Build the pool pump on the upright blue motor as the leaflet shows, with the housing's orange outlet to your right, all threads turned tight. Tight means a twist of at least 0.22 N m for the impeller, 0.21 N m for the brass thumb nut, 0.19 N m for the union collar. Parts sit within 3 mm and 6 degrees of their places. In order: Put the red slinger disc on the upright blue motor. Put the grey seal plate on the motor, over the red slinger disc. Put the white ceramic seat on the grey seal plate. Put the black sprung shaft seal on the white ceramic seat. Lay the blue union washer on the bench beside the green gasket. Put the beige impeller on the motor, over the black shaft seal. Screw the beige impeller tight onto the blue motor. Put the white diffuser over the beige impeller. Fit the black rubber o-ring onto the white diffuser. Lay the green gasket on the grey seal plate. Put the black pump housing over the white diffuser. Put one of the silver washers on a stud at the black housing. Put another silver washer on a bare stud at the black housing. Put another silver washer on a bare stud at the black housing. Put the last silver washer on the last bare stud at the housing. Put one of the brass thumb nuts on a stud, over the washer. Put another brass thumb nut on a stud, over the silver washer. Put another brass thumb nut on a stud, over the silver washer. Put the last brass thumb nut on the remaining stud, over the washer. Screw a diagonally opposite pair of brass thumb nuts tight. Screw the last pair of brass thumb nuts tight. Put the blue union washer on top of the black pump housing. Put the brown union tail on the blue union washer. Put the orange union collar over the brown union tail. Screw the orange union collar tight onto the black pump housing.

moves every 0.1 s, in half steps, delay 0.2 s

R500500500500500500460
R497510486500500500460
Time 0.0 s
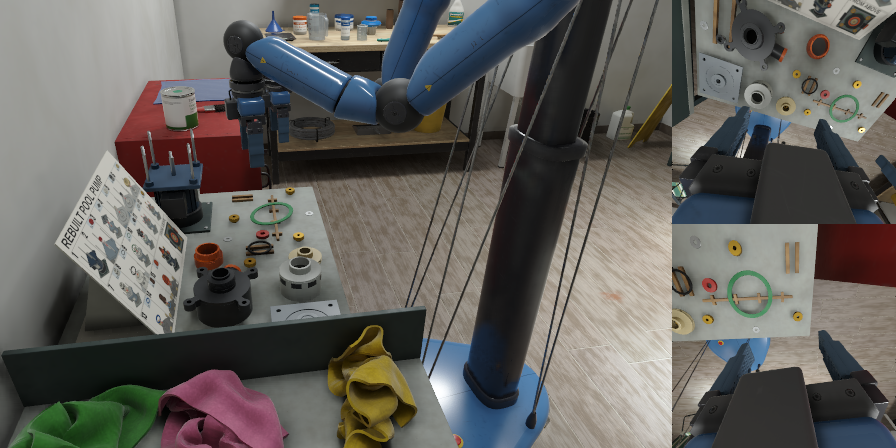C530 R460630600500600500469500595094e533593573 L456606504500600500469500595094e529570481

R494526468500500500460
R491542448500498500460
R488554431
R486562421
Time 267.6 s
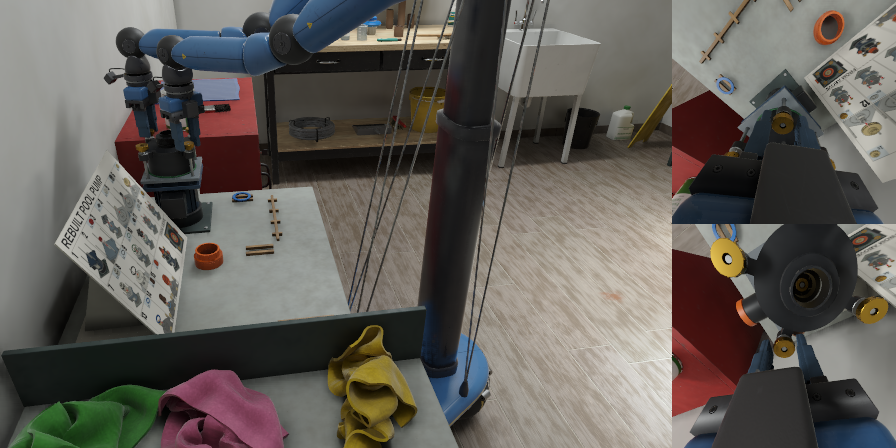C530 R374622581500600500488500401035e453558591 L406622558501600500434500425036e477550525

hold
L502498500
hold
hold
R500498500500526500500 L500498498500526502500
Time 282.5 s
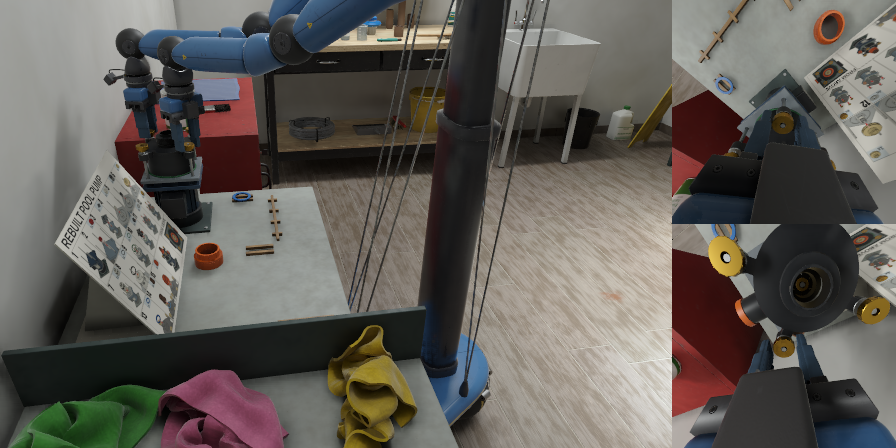C530 R374622581500600500488500401035e453558591 L406623558500600500434500425036e478550525

L500498500
hold
hold
R500500500500508500500 L500498500500508500500
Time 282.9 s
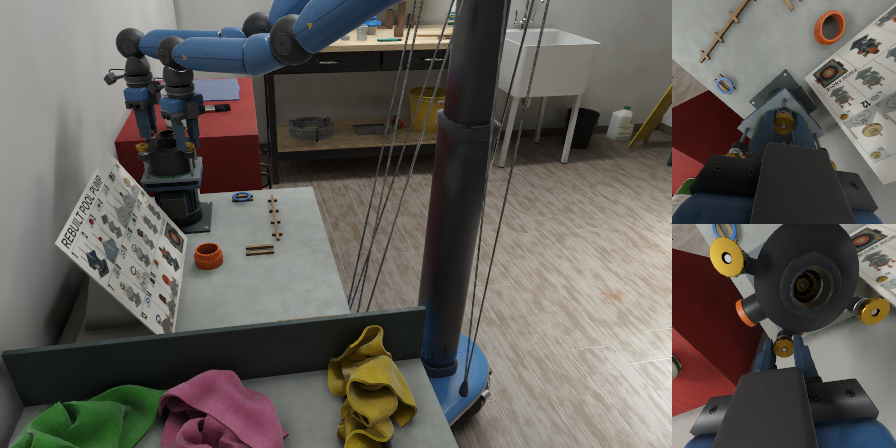C530 R374622581500600500488500401027e453558591 L406623558500600500434500425028e478550525

R500500500500550500500 L500498498500550500500
R500500500500594500500 L500498498500594500500
R500500500500612500500 L500498500500612500500
R500500500500614502500 L500498500500614500500
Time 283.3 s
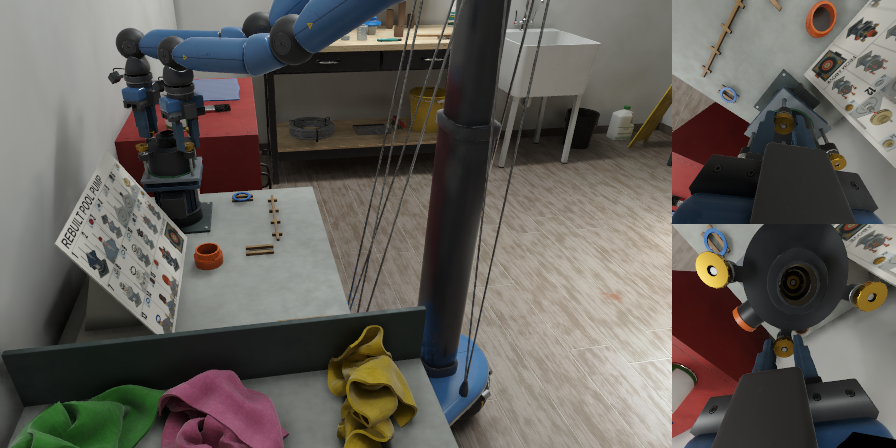C530 R374622581500600500453500412027e453557591 L406623558500600500411500454028e478550525

R500500500500616502500 L500498500500616500500
R500500500500616500500 L500498498500616500500
R500500500500616500500 L500498498500616500500
R500500500500616500500 L500498498500616500500
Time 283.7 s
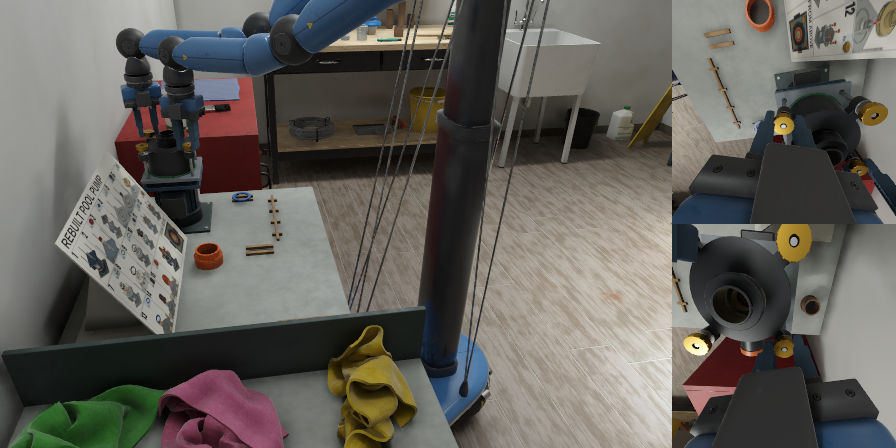C530 R374622581500600500402500480027e453558591 L406623558500600500408500539028e478550525

R500500500500616500500 L500498498500616500500
R500500500500616500500 L500498500500616500500
R500500500500616500500 L500498500500616500500
R500500500500616500500 L500498498500616500500
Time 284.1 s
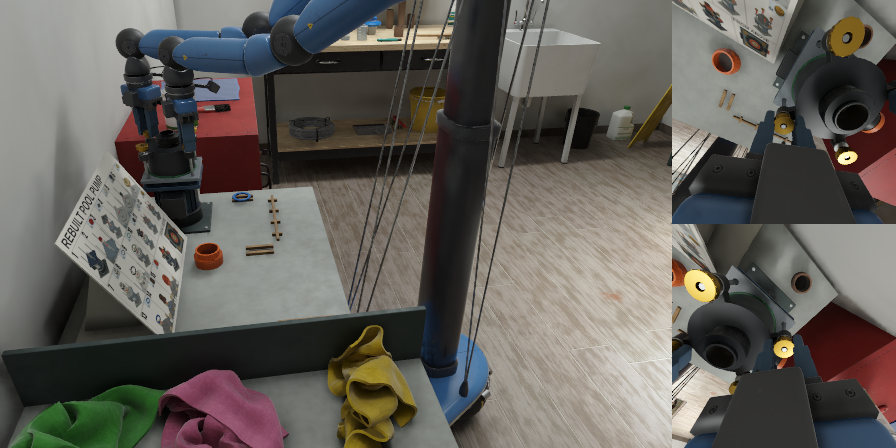C530 R374622581500600500422500563027e453557591 L406623558500600500471500596028e478550525

R500500500500616500500 L500498498500616500500
R500500500500616500500 L500498498500616500500
R500500500500616500500 L500498498500616500500
R500500500500616500500 L500498498500616500500
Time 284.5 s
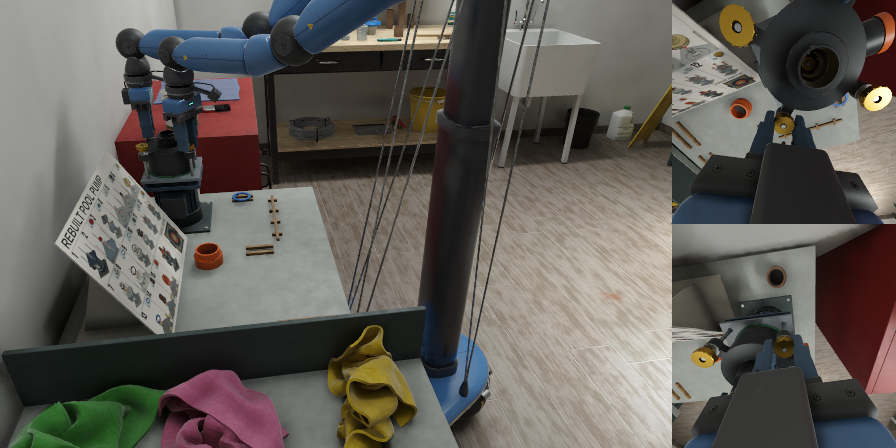C530 R374623581500600500499500600027e453557591 L406623558500600500556500583028e478551525

R500500500500616500500 L500498498500616500500
R500500500500616500500 L500498498500616500500
R500500500500616500500 L500498498500616500500
R500500500500616500500 L500498498500616500500
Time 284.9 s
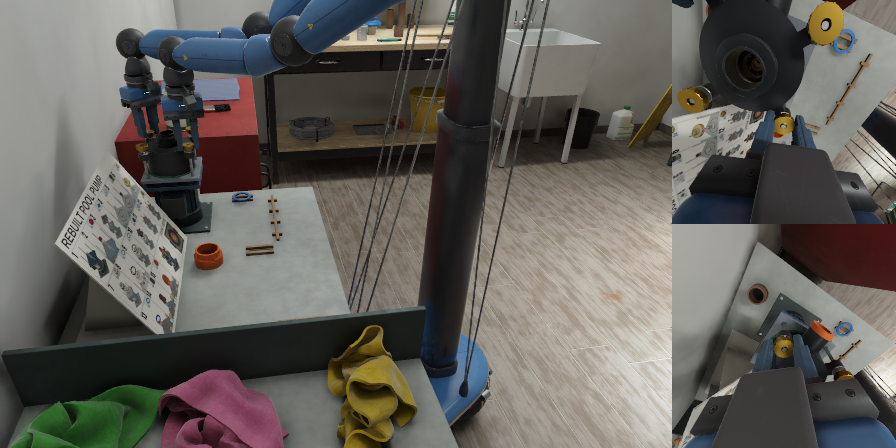C530 R374623581500600500577500564027e453557591 L406623558500600500600500509028e478551525

R500500500500616500500 L500498498500616500500
R500500500500616500500 L500498498500616500500
R500500500500616500500 L500498498500616500500
R500500500500616500500 L500498498500616500500
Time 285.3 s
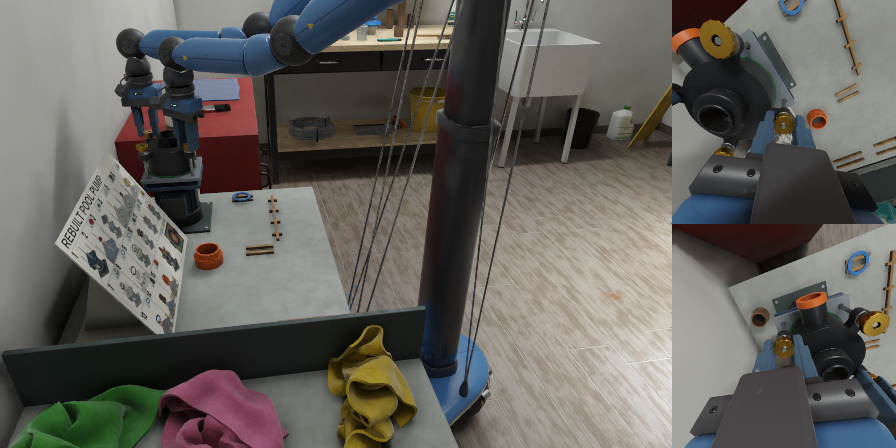C530 R374623581500600500598500481027e453558591 L406623558500600500570500429028e478550525

R500500500500616500500 L500498498500616500500
R500500500500608500500 L500498498500608500500
R500500500500568500500 L500498498500566500500
L500498498500522500500
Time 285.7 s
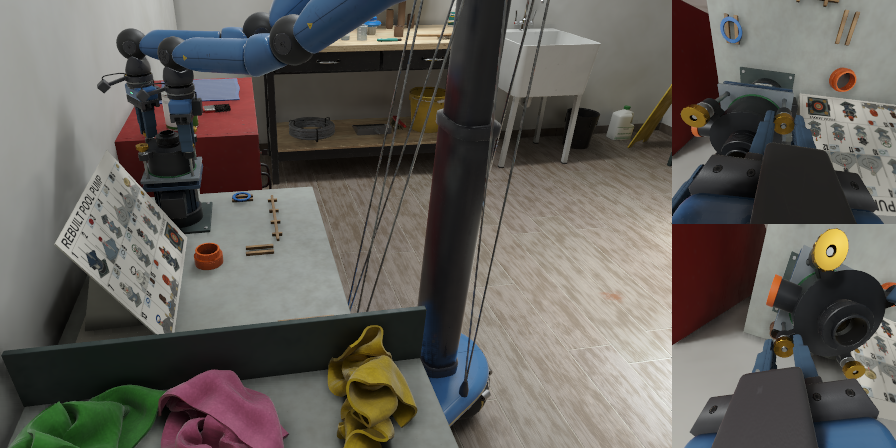C530 R374623581500600500550500413027e453558591 L406623558500600500492500400028e478550525

L500498498500504500500
hold
hold
R500500500500500500510 L500498498500498500510
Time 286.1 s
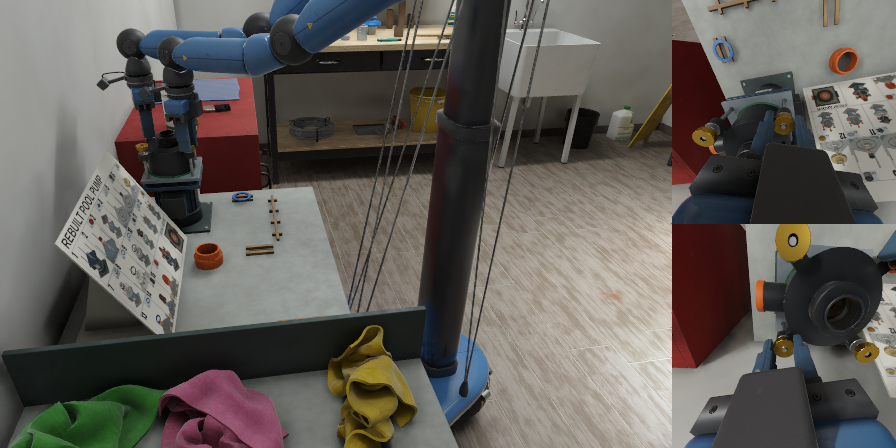C530 R374623581500600500540500408027e453558591 L406623558500600500481500402028e478550525

R500500500500500500508 L500498498500498500508
hold
hold
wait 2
R502498500500492500500 L502500502500492500500
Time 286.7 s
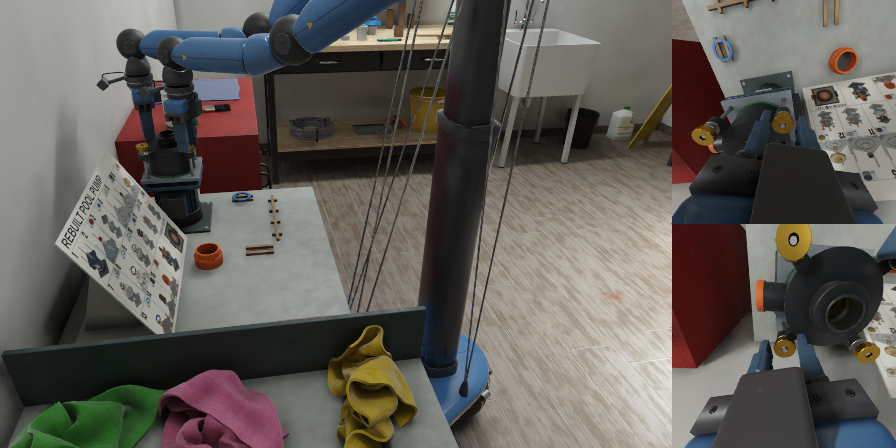C530 R374623581500600500540500408035e453558591 L406623558500600500482500402036e478550525

R502498500500452500500 L500500502500452500500
R500500500500410500500 L500500500500410500500
R500500500500392500500 L500498500500392500500
R500498500500388500500 L502500500500388500500
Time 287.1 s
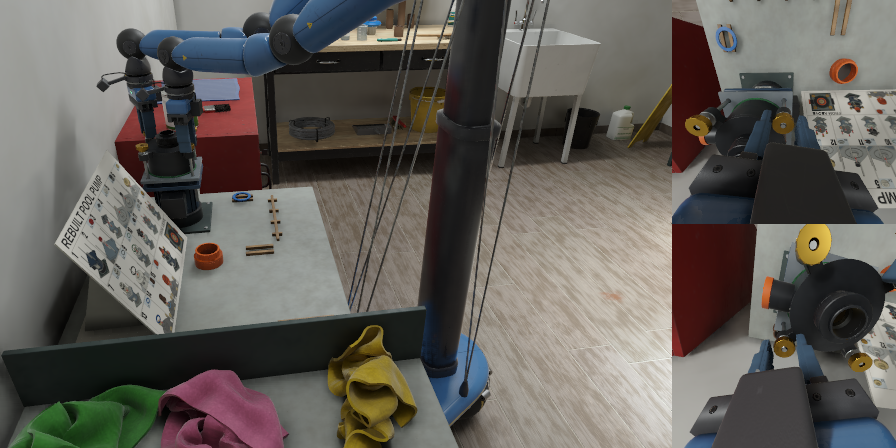C530 R374623581500600500570500428035e453558591 L406623558500600500517500401036e477550525

R500498498500388500500 L502500500500388500500
R502498500500388500500 L500500500500388500500
R502500500500388500500 L500498500500388500500
R500500500500388500500 L500498500500388500500
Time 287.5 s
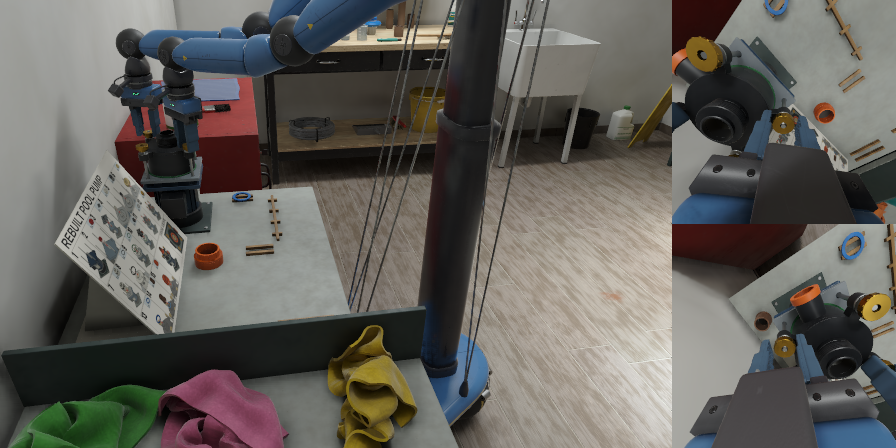C530 R374623581500600500600500506035e453558591 L406623558500600500586500448036e478550525

R500498500500388500500 L500500500500388500500
R500498500500388500500 L500500500500388500500
R502500500500388500500 L502498500500388500500
R500500500500388500500 L502498500500388500500
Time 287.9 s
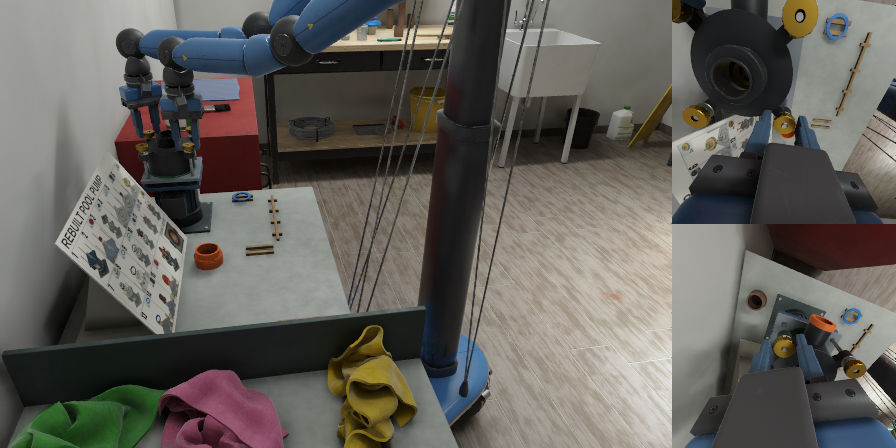C530 R374623581500600500561500579035e453557591 L406623558500600500595500531036e478551525

R500500500500388500500 L500500500500388500500
R500498500500388500500 L500500500500388500500
R502498500500388500500 L500498500500388500500
R502500500500396500500 L502500500500396500500
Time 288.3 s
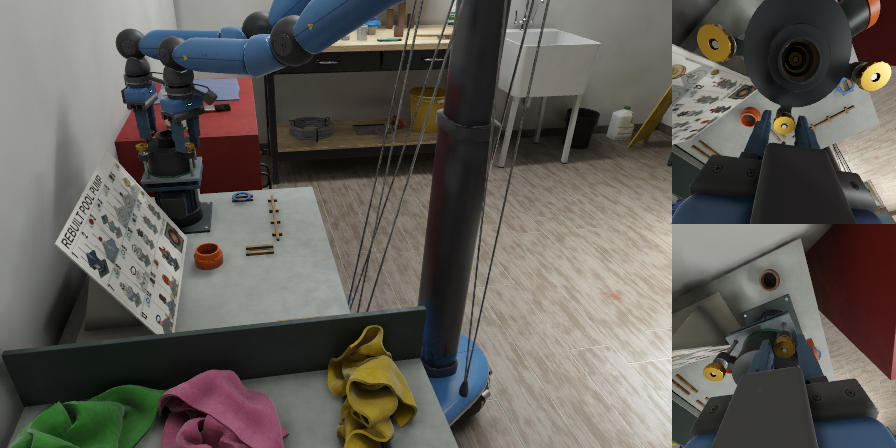C530 R374623581500600500481500598035e453557591 L406623558499600500539500592036e478550525

R500500500500434500500 L502500500500436500500
L500500500500478500500
L500498500
hold
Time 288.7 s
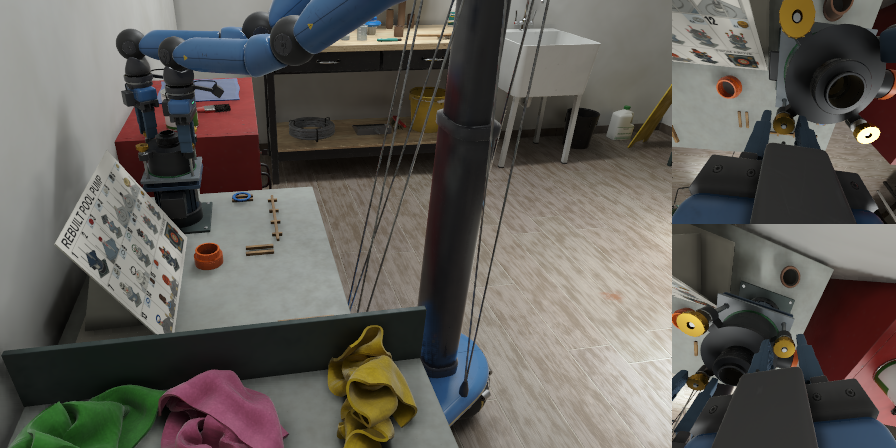C530 R374623581500600500435500576035e453557591 L406623558500600500490500600036e478550525

hold
R502500500500500500479 L500500500500500500479
hold
hold
R500498500
